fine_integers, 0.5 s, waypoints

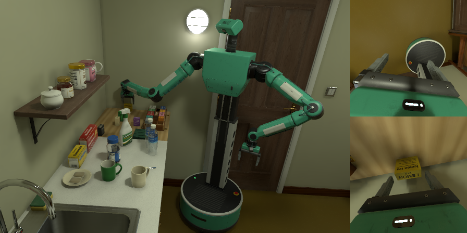R 110 -873 983, -31 -14 -94, 43 -90 0, 89. L 290 299 882, 0 0 -100, 0 -100 0, 110. Base. Camera 1778 488 1804, -81 -42 -41, -48 87 6
11022,-87302,98314,29504,6707,-5139,8860,28952,29873,88218,-31399,1,32,11000,0,0,0

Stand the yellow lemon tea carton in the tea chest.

11019,-87305,96487,29533,6677,-5140,6313,28887,29907,88234,-31405,0,15,11000,-56,-59,-1
